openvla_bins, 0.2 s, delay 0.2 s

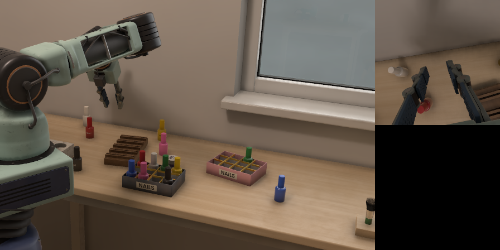R -259 -80 1712, 8 63 77, 97 12 -20, 40. Camera 637, 4 -94 -34

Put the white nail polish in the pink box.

99 121 144 127 117 125 75
